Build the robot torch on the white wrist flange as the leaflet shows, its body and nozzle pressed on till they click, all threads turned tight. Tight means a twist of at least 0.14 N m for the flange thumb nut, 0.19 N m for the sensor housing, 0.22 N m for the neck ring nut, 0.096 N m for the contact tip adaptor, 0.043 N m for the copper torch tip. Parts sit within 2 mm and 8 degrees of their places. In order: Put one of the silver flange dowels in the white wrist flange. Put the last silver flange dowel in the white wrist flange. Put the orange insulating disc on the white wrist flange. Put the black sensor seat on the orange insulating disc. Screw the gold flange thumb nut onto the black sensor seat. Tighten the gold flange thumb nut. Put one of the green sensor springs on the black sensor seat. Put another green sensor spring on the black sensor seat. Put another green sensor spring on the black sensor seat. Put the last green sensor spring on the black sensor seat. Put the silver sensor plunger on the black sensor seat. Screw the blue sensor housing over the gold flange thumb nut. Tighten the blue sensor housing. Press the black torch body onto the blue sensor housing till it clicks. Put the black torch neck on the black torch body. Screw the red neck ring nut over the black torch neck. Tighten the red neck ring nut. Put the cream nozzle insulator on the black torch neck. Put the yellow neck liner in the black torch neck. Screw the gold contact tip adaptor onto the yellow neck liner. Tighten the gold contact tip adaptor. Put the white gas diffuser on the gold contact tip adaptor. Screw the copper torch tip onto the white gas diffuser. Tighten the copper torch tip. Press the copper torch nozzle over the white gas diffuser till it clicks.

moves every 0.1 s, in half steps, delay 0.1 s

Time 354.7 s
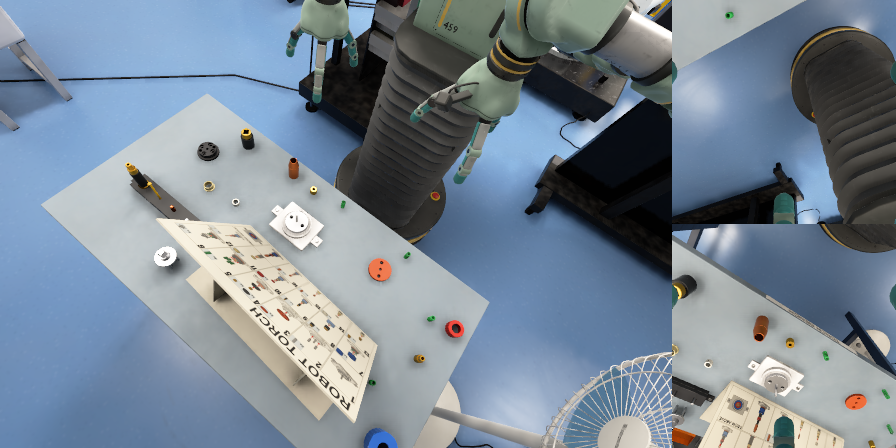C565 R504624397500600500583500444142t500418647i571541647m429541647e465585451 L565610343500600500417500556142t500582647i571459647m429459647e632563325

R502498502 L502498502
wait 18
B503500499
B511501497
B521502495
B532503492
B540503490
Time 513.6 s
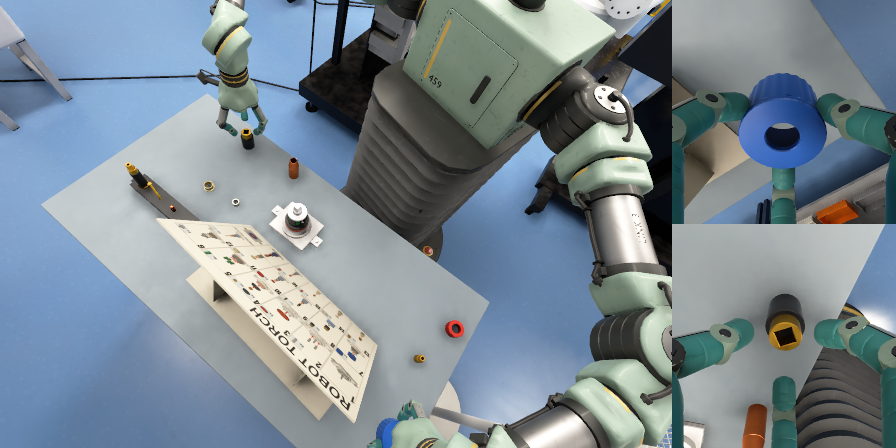C565 R458671394500600500578500563047t500469646i527516646m472516647e466600463 L543662220500600500564500423052t500533646i529483646m470482646e606595254

L506432636502494500500
L494446644502494500500
L483458647502494500500
L473466651502494500500e472486502
L463474650500494500500e452486504
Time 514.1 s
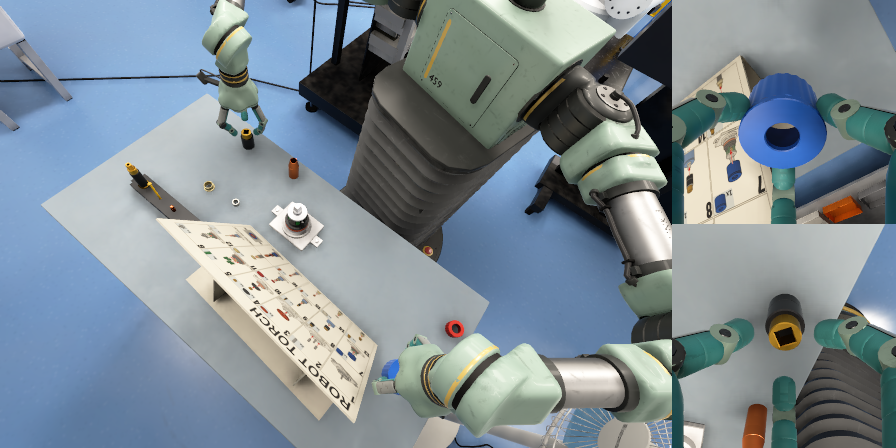C565 R458671394500600500578500563047t500469646i527516646m472516647e466600463 L544648248500600500568500426052t500533646i529483646m470482646e615589253

L455478649500494500500
L448486644502494500500
L442488643502494500500m518513493
L437490639502494500500
L433494638
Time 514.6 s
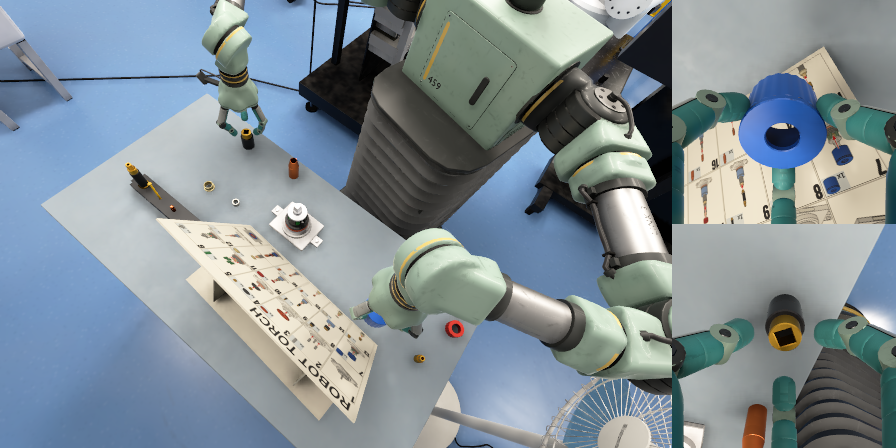C565 R458671394500600500578500563047t500469646i527516646m472516647e466600463 L535645273500600500570500429052t500533646i529483646m470483646e603588255

L429496634502494500500
L424498633
L420500631500494500500
L416502628500494500500
L414504626500494500500
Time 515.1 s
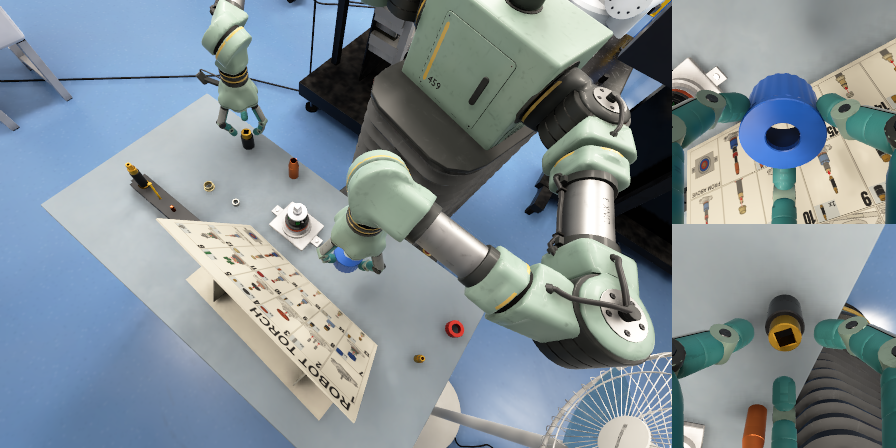C565 R458671394500600500578500563047t500469646i527516646m472516647e466600463 L520645302501600500573499432052t500533647i529483646m470483646e580589261

L411506622500494502500
L409510621500494502500
L410516615500494502500
L420528597
L435540577500496502500
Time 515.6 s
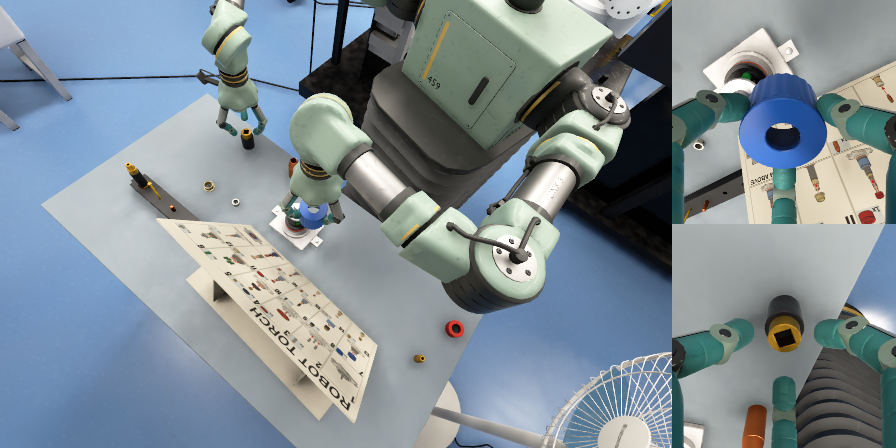C565 R458671394500600500578500563047t500469646i527516646m472516647e466600463 L502647325501600500576499435052t500533647i529483646m470483646e556591276

L460552548
L481554525
L495542509
hold
hold
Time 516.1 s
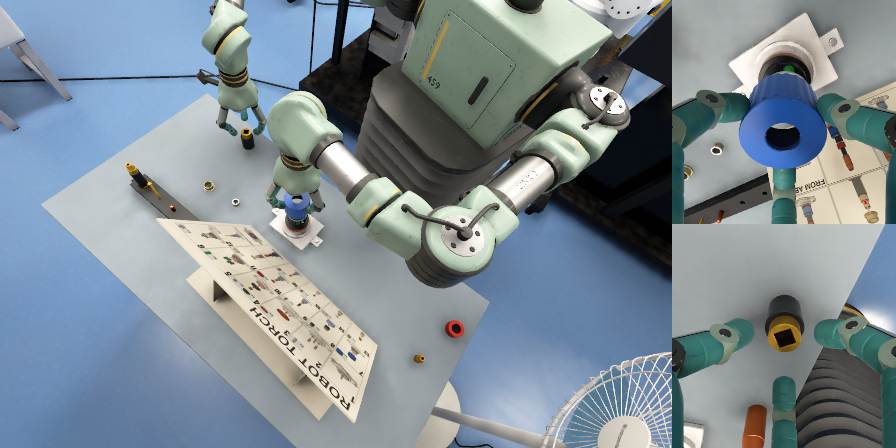C565 R458671394500600500578500563047t500469646i527516646m472516647e466600463 L495657333500600500577499436052t500533647i529483646m470483646e547597285

hold
hold
Lt500484495i482512493
hold
hold
L504498498
hold
L504498498
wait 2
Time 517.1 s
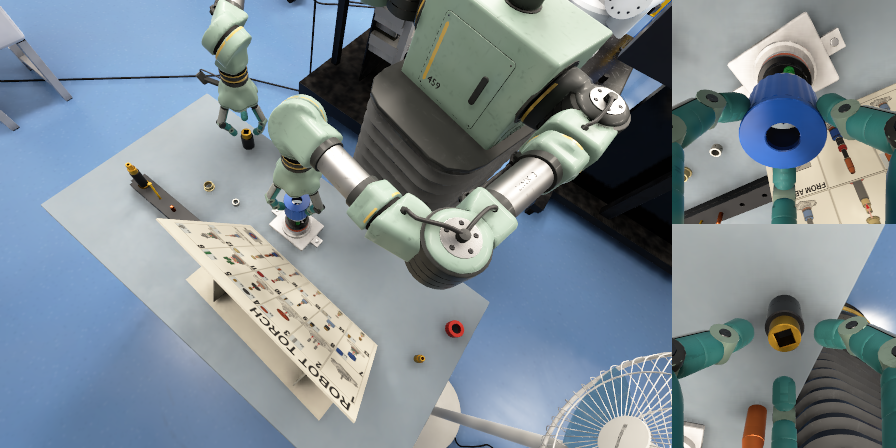C565 R458671394500600500578500563047t500469646i527516646m472516647e466600463 L495658333500600500577500436052t500533647i529483646m470483646e547598285

hold
L504498498
L504500498
L504506498
L504510499
L504512499
L504512499
L504512499
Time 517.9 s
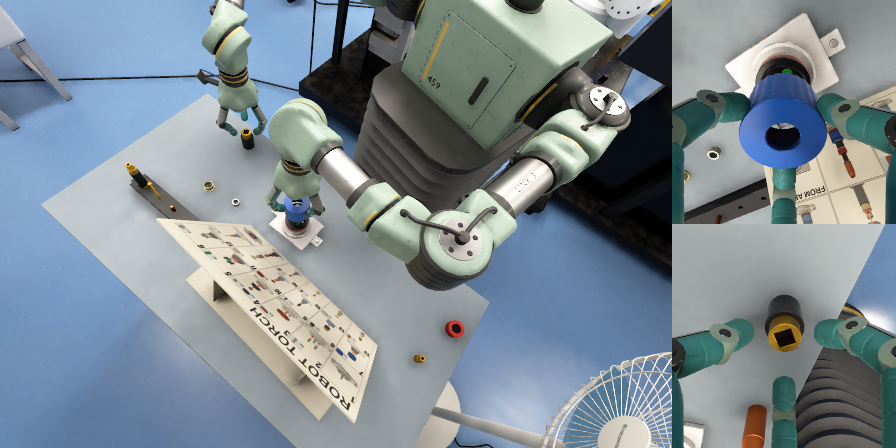C565 R458671394500600500578500563047t500469646i527516646m472516647e466600463 L495659332500600500577500436052t500533647i529483646m470483646e547600285

L504512499
L504512499
L502512500
L502514500
L502514500
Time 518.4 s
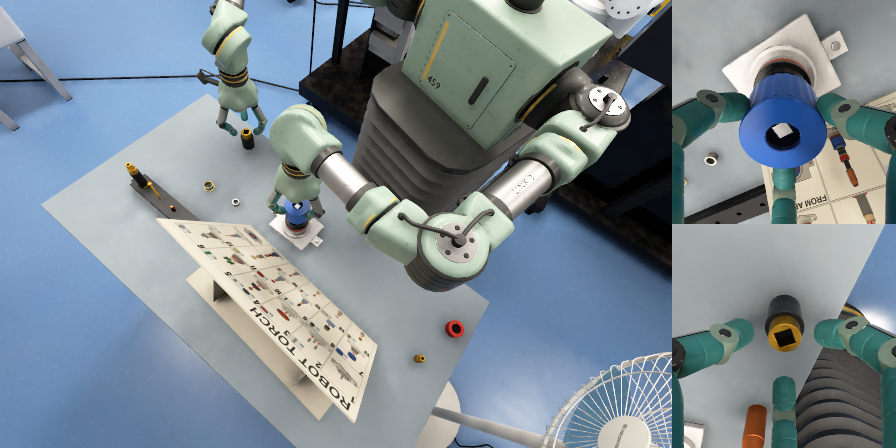C565 R458671394500600500578500563047t500469646i527516646m472516647e466600463 L495662332500600500577500436052t500533647i529483646m470483646e547602285

L502514500i483513493
L504512499
L504512499
L504512499
L504512499
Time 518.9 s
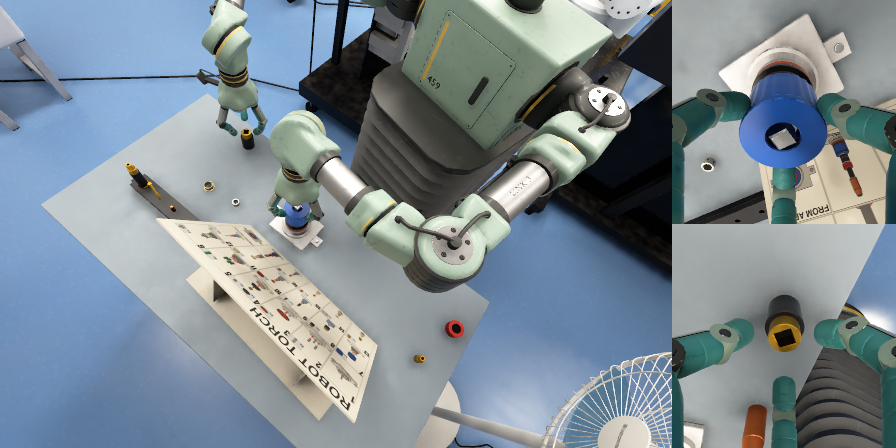C565 R458671394500600500578500563047t500469646i527516646m472516647e466600463 L495665332500600500577500436052t500533647i530484646m470483646e548604285

L502512500
L502510500
L502508500
L502506500
hold
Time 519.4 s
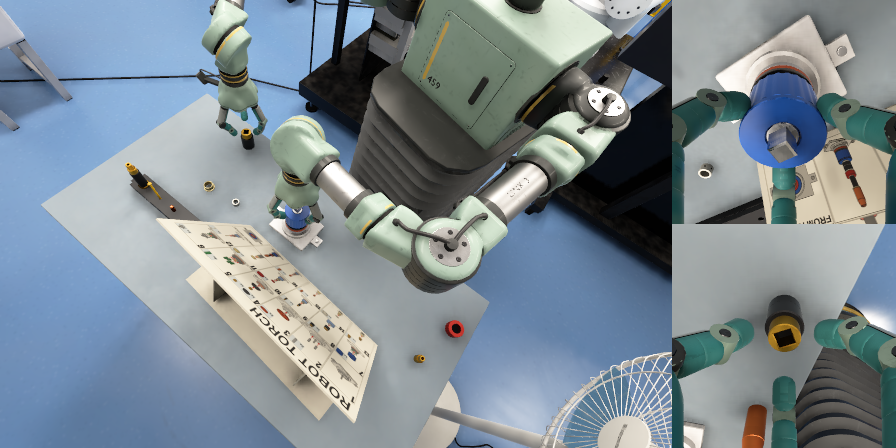C565 R458671394500600500578500563047t500469646i527516646m472516647e466600463 L495668332500600500577500436052t500533647i530484646m470483646e548606285

hold
L502502498500548500500
L502502498500598500500
L502502498500640500500t500485495i482511493m517513493
L502502498500658500500
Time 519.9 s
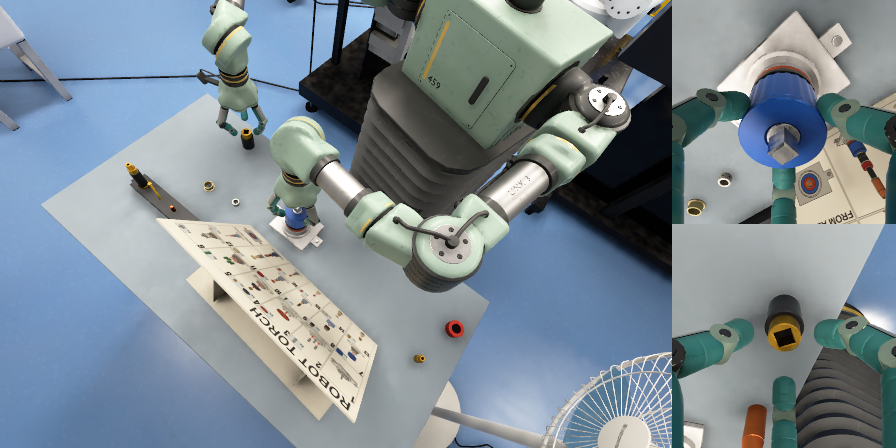C565 R458671394500600500578500563047t500469646i527516646m472516647e466600463 L495668332500600500557500418052t500533647i530484646m470483646e547604285

L500502498500664500500
L500502498500666500500
L500502498500666500500
L500502500500666500500
L498502500500666500500
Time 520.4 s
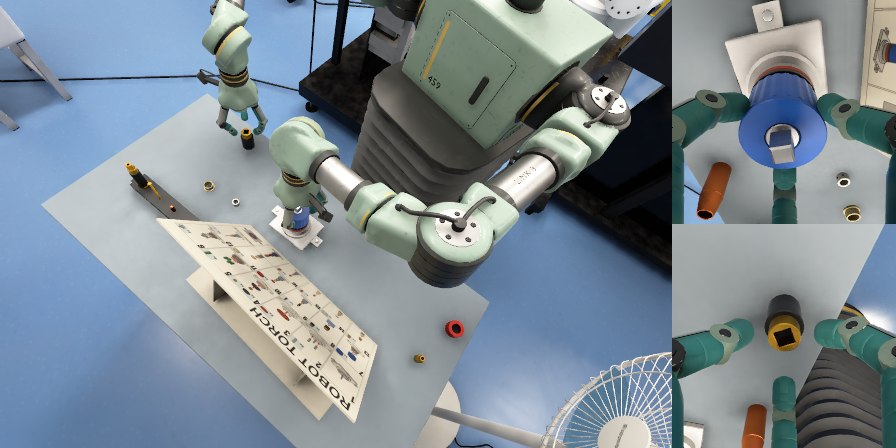C565 R458671394500600500578500563047t500469646i527516646m472516647e466600463 L495668332500600500456500410052t500533647i529483646m470483646e547597286

L500502500500668500500
L500502502500668500500
L500502502500668500500i484512493m517511493
L500502502500666500500
L502502502500666500500
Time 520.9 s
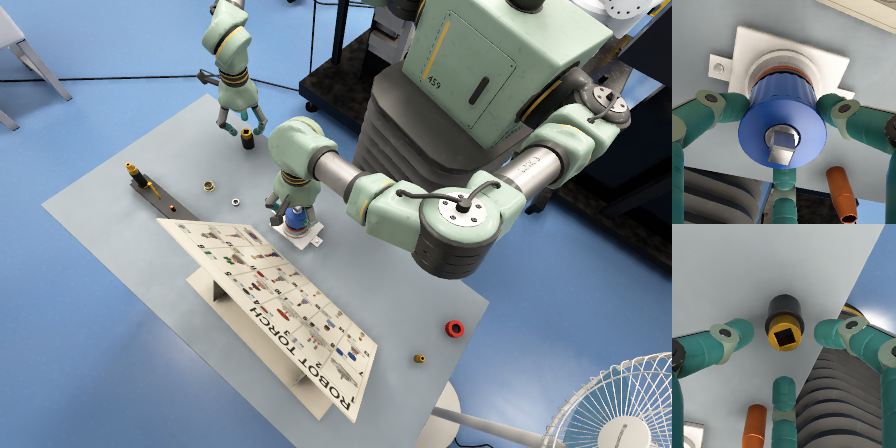C565 R458671394500600500578500563047t500469646i527516646m472516647e466600463 L495669332500600500400500498052t500533646i529483646m470483646e545590288

L502502504500668500500
L502502504500668500500
L504502503500668500500
L504500501500668500500
L504500501500668500500
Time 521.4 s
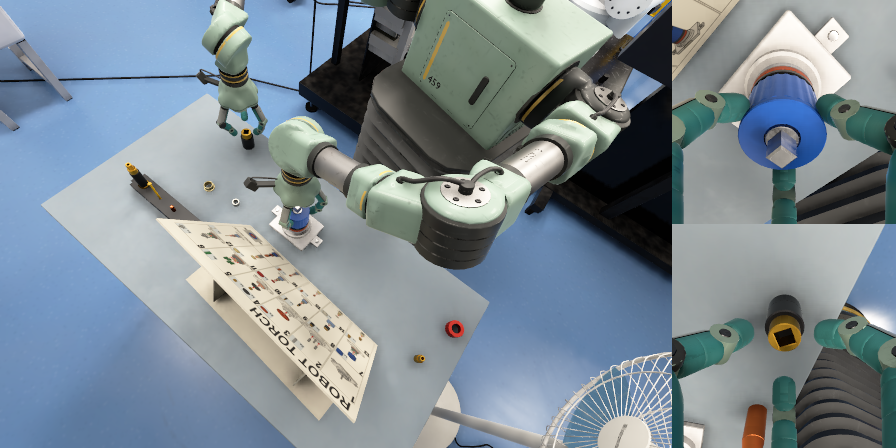C565 R458671394500600500578500563047t500469646i527516646m472516647e466600463 L495669333500600500452500588052t500533646i529483646m470483646e545585289

L506502501500668500500
L506502501500668500500
L506502499500668500500
L506502499500666500500
L506502499500666500500
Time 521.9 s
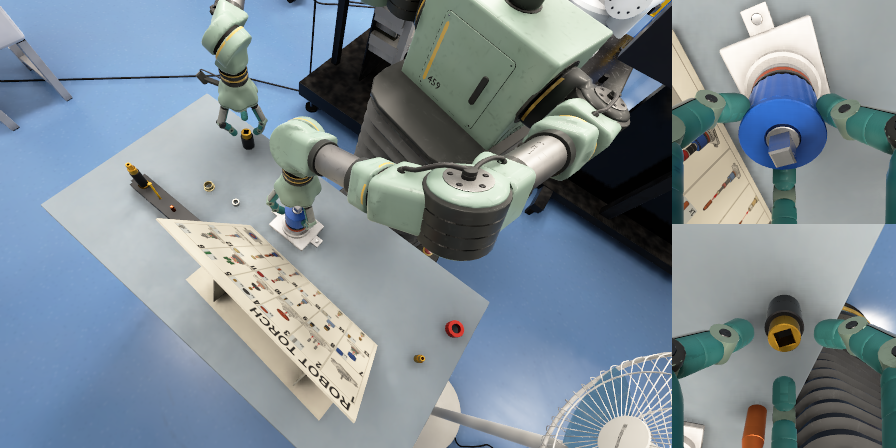C565 R458671394500600500578500563047t500469646i527516646m472516647e466600463 L495669333500600500547500588052t500533646i529483646m470483646e544581291

L506500499500666500500
L504500498500660500500
L504502498500620500500
L504502499500572500500
hold
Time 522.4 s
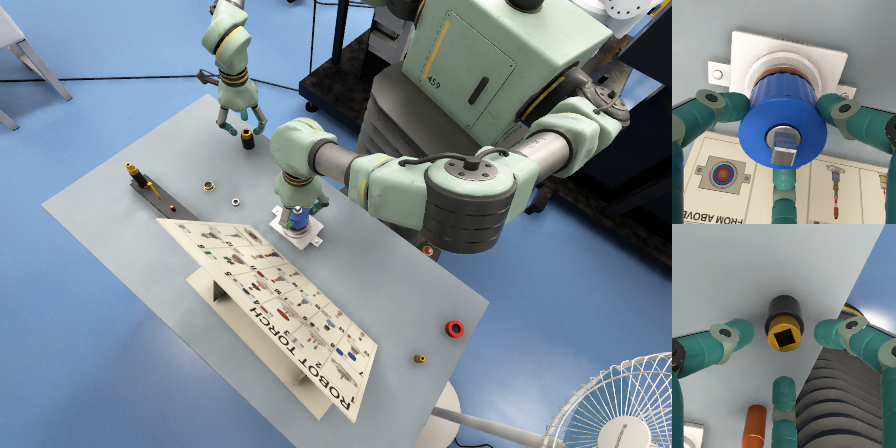C565 R458671394500600500578500563047t500469646i527516646m472516647e466600463 L495669332500600500600500504052t500533646i529483646m470483646e544579292

L504500499
hold
hold
L502500500500498500500t500489497i488510496m513509496
L500498500500486500500t500496499i496503499m505503499
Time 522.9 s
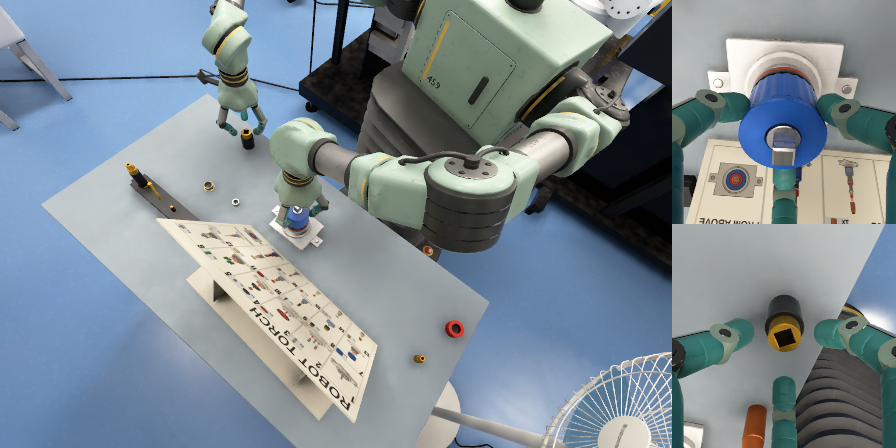C565 R458671394500600500578500563047t500469646i527516646m472516647e466600463 L495669332500600500600500491052t500533646i529483646m470483646e544578292

L500496500500448500500t500501500i501500500m499500500
L502498500500406500500t500502500i501498500m498499500
L502498500500374500500t500503500i502497500m497499500
L502498500500356500500t500503500i503497500m496498500
L502498500500350500500t500503500i503498500m497499500
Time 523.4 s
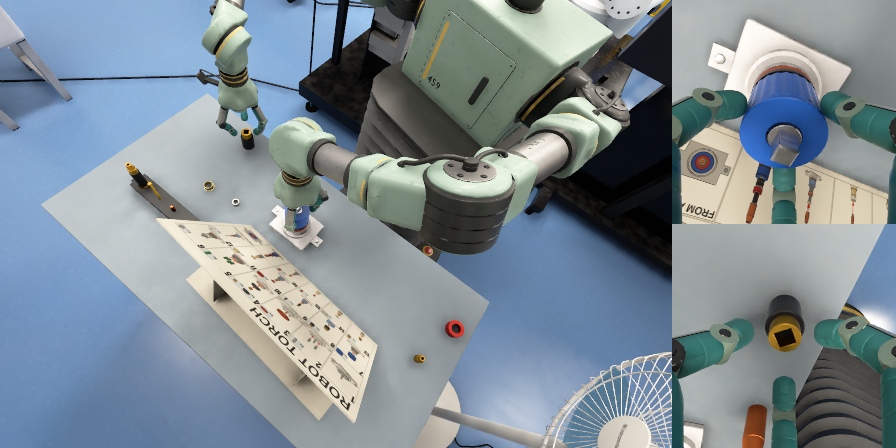C565 R458671394500600500578500563047t500469646i527516646m472516647e466600463 L495669332500600500593500537058t500537647i532482646m468482646e544579292

L504496499500348500500t500503500i502499500m499499500
L504496499500348500500m499499500
L502496500500348502500e501524492
L502498502498348502500
L504498501498346500500
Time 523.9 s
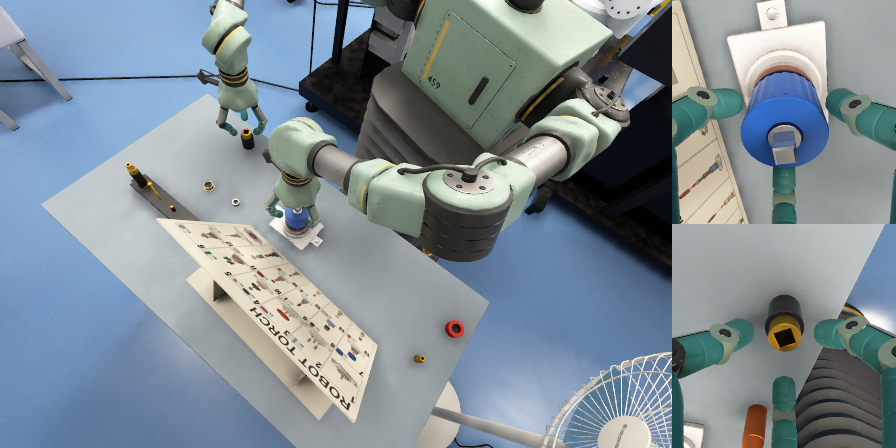C565 R458671394500600500578500563047t500469646i527516646m472516647e466600463 L495669332500600500519500598064t500540647i534480646m465480646e544582290

L504498499500346500500
L504498499500346500500
L502498500500348500500
L502498500500348500500
L502498500500348500500
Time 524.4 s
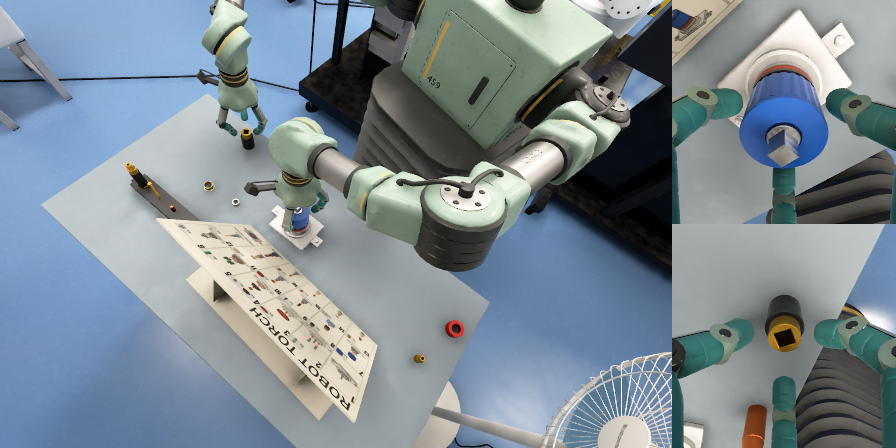C565 R458671394500600500578500563047t500469646i527516646m472516647e466600463 L495669332500600500434500575064t500540647i534480646m465480646e545586289

L504498499500348500500
L504498499500346500500
L502496500498346500500
L504498499498346500500
L502498500498348500500
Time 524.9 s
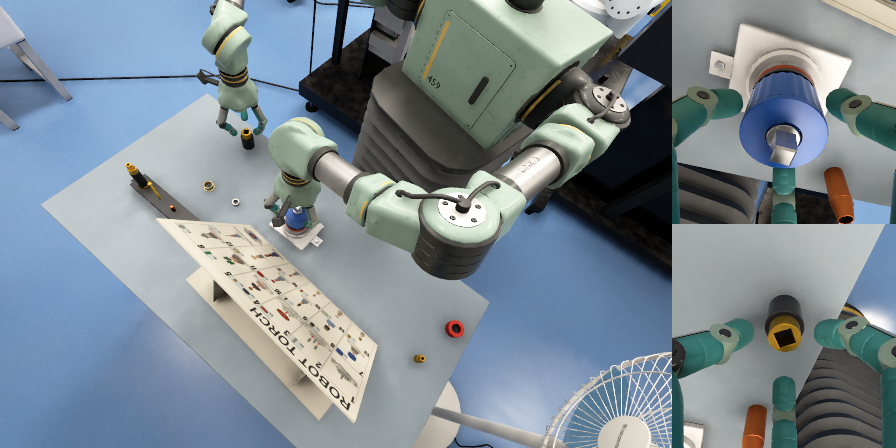C565 R458671394500600500578500563047t500469646i527516646m472516647e466600463 L495669332500600500403500474064t500540647i534480646m465480646e546590288

L502498500500348500500
L502498502500348500500
L502496500500348500500
L504498499500348500500
L504498499500346500500
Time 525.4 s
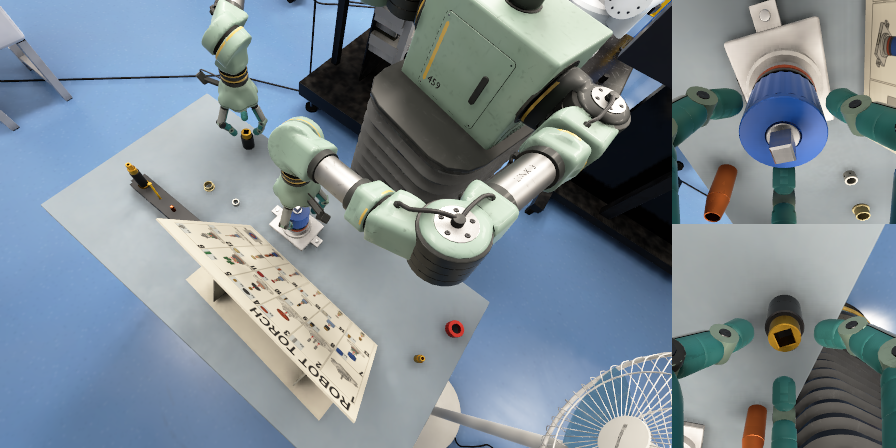C565 R458671394500600500578500563047t500469646i527516646m472516647e466600463 L495669332501600500470500405064t500540647i534480646m465480646e546595287

L504498499500346500500
L502498500500346500500
L502496500498354500500t500496500i497502500m503502500
L502498500498386500500t500495500i496502500m504502500
L504498499500426500500t500495500
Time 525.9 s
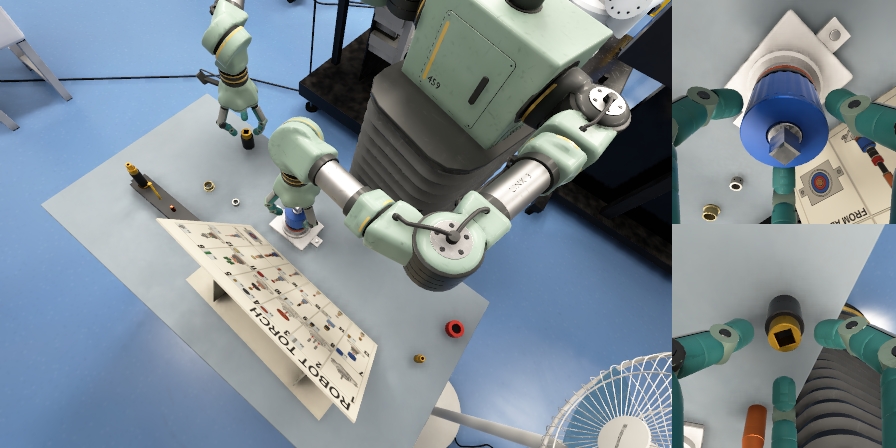C565 R458671394500600500578500563047t500469646i527516646m472516647e466600463 L495669332500600500564500423061t500538647i533481646m466481646e547602286

L502498500500462502500t500495500i496502500m504502500
Lt500500499i496502501
Li500499500m503502500
Lt500494499i494503499m505504499
L504498499500500500500t500487497i487507495m511507496
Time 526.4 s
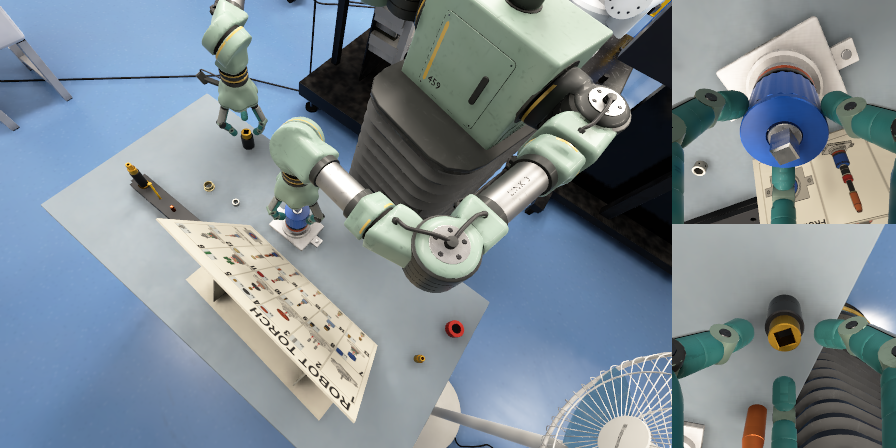C565 R458671394500600500578500563047t500469646i527516646m472516647e466600463 L495669332500600500581500441056t500537646i531482647m470482646e547605286

Lt500483496i481511493m517510494
L504496499500508500500t500484495
L502496502500550500500
L502496502500598500500i483511493
L502496502500636500500
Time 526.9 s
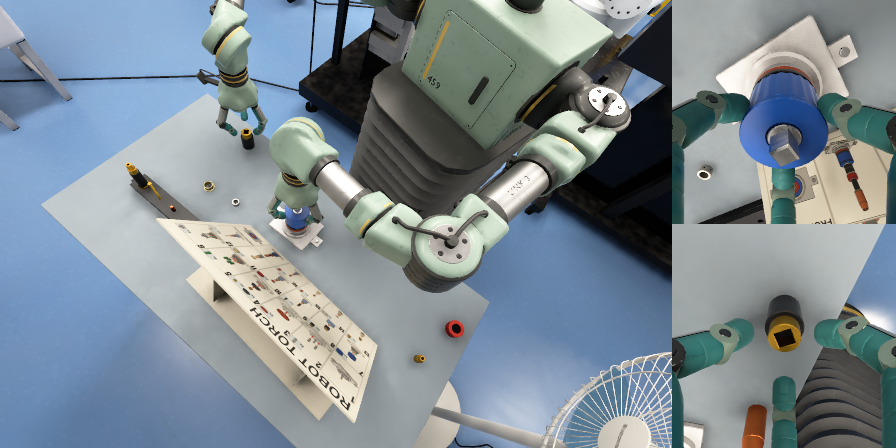C565 R458671394500600500578500563047t500469646i527516646m472516647e466600463 L495669332500600500573500432052t500534646i529483646m471483646e547604286

L502496500500656500500
L502498500500664500500
L502496500500666500500
L502496500500668500500
L502496502500668500500
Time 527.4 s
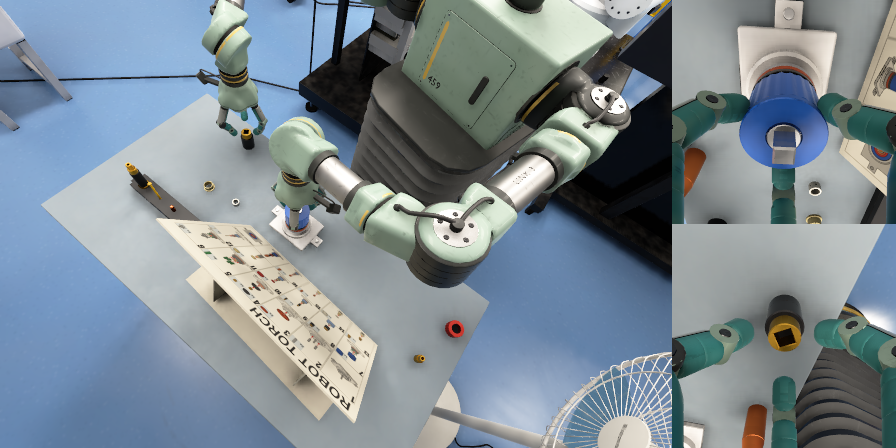C565 R458671394500600500578500563047t500469646i527516646m472516647e466600463 L495669332500600500480500402052t500534646i529483646m471483646e546597286

L502496500502668500500
L504498499502668500500
L504496499500668500500
L504496501500668500500
L504496499500668500500
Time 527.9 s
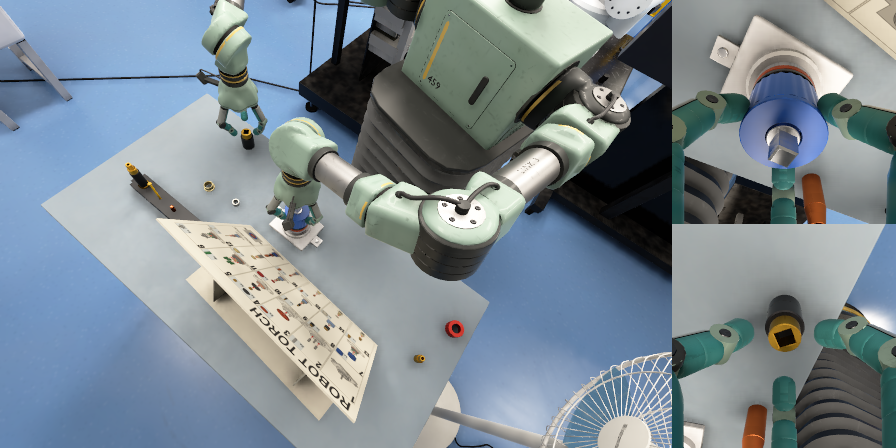C565 R458671394500600500578500563047t500469646i527516646m472516647e466600463 L495669332500600500403500474052t500534646i529483646m471483646e546590287

L504498499500668500500
L504496499500668500500i484512493m517511493
L504496499500668500500
L504496499500668500500
L502496500500668500500
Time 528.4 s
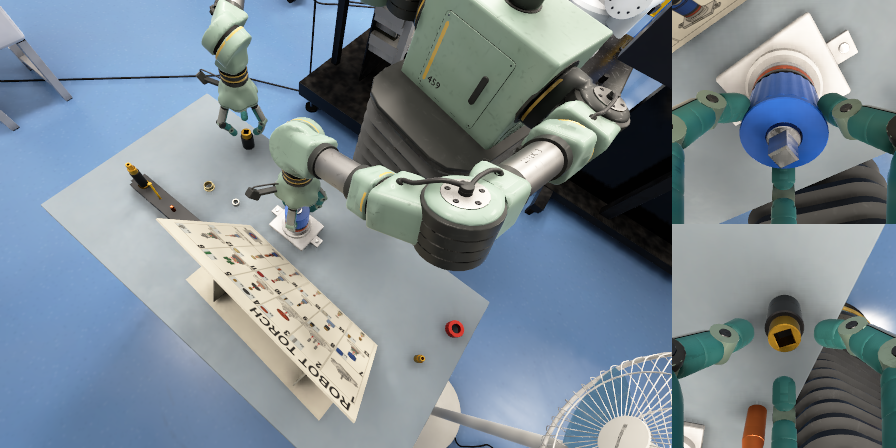C565 R458671394500600500578500563047t500469646i527516646m472516647e466600463 L495669332500600500434500575052t500534646i529483646m471483646e545585289

L502496500500668500500
L502496500500668500500
L502496500500668500500
L502496500500668500500
L502498500500668500500
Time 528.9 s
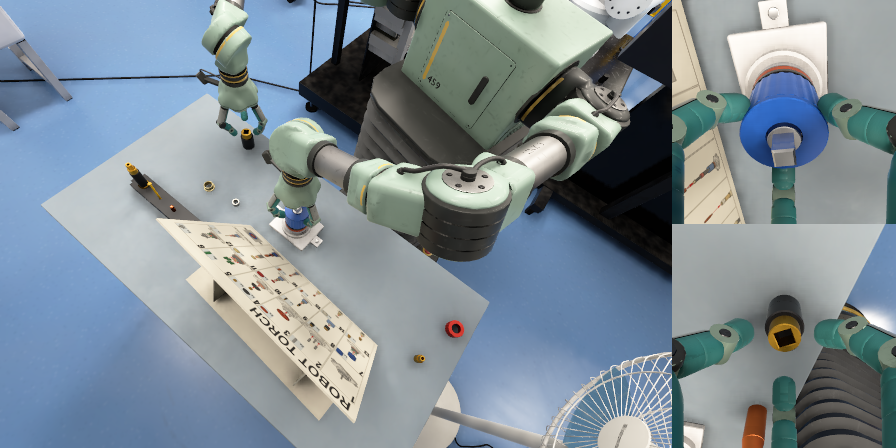C565 R458671394500600500578500563047t500469646i527516646m472516647e466600463 L495669332500600500537500593052t500534646i529483646m471483646e544581291

L502496500500668500500
L502496500500668500500
L502496500500660500500
L502496500500618500500
L502496500500570500500
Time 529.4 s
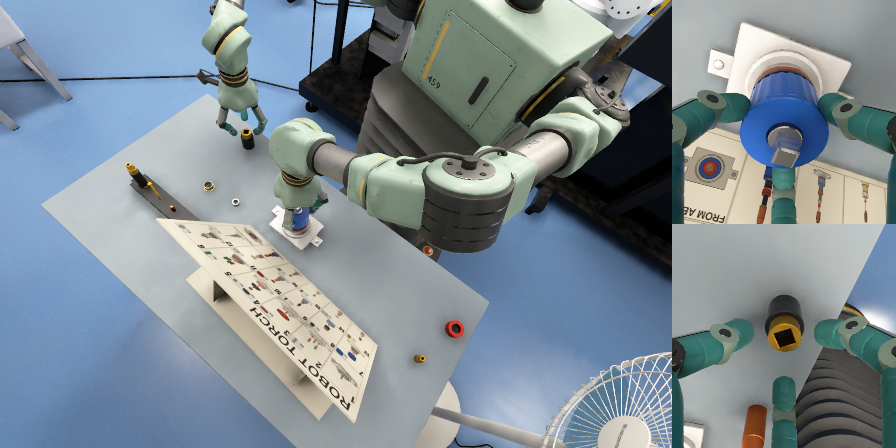C565 R458671394500600500578500563047t500469646i527516646m472516647e466600463 L495669332500600500600500510052t500534646i529483646m471483646e544579292

hold
hold
hold
hold
L504496499500498502500t500489497i488509496m512508496
L504496499500486502500t500496499i496503499m504503499
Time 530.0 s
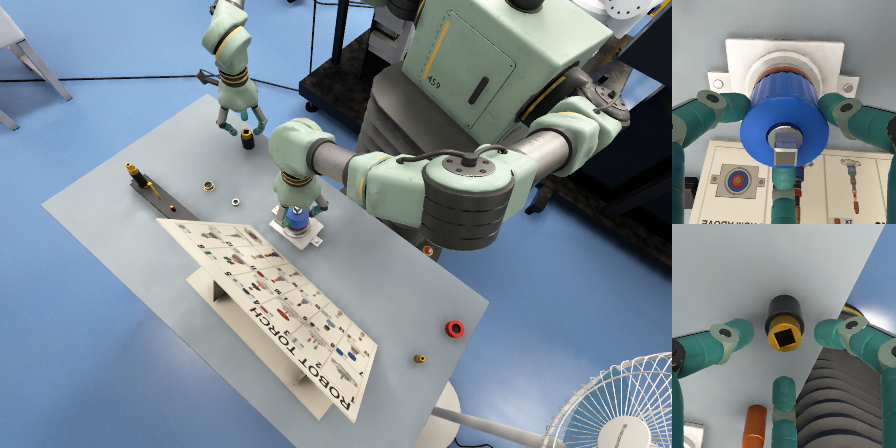C565 R458671394500600500578500563047t500469646i527516646m472516647e466600463 L495669332500600500599500489052t500534646i529483646m471483646e544578293

L504496499500448500500t500501500i501500500m499500500
L504496499500406500500t500502500i502499500m498499500
L504498499500372500500t500503500i502498500m497499500
L504498499500356500500t500504500i503498500m496498500
L504498499500350500500i502498500m497499500
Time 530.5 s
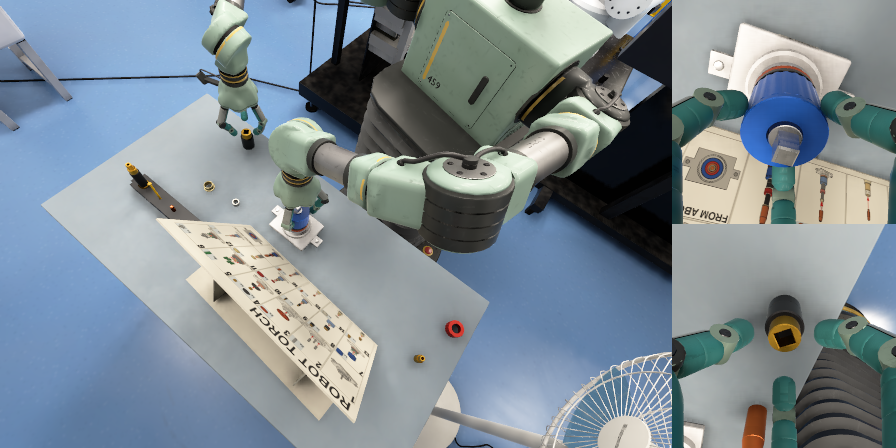C565 R458671394500600500578500563047t500469646i527516646m472516647e466600463 L495669332500600500596500526057t500537647i532482647m469482646e544579292

L504498501500348500500i502498500m498499500
L502498500500346502500i502499500
L502498500500346502500m499499500
L502496500500346502500e501526492
L504498501500346500500
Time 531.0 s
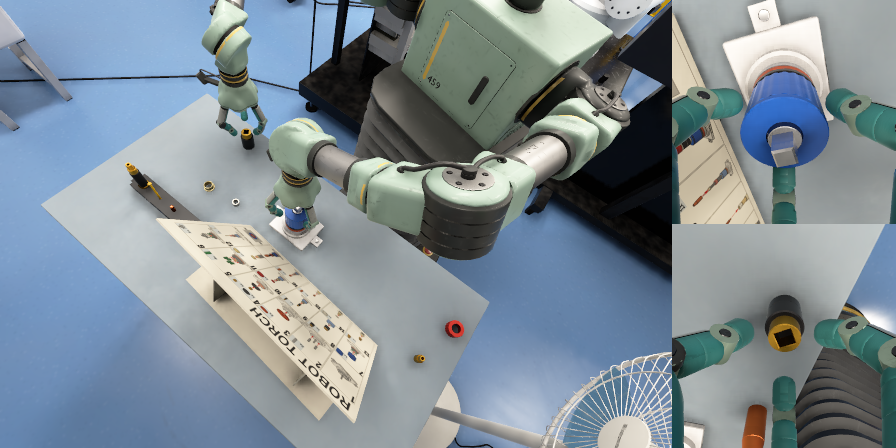C565 R458671394500600500578500563047t500469646i527516646m472516647e466600463 L495669332500600500530500595063t500540647i534480647m466480646e544581291

L504498499500346500500
L504498499500346500500
L504498499500348500500
L504498499500348500500
L502496500500348500500
